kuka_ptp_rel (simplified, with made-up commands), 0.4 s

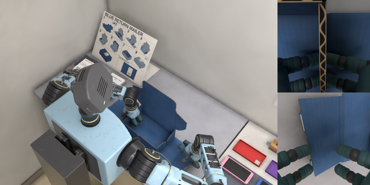R joints 42 66 -70 109 75 -62 -43, 403 -239 33, 3 26 -97, 12 96 26, 33, tips 19 -25 109, 19 25 109, -19 25 109, -19 -25 110. L joints 45 38 -78 102 53 -81 -29, 395 128 -3, 0 0 -100, 4 100 0, 0, tips 18 6 106, 19 -7 106, -19 -5 106, -19 7 105. Torso joints 801. Base. Camera -309 -546 1410, 48 43 -77, 66 -75 0

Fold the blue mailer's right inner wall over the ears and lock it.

R: PTP_REL {A1 -0.40, A2 0.42, A3 -3.89, A4 -0.93, A5 -0.06, A6 3.55, A7 -4.64}
R: GRIP(33.7)
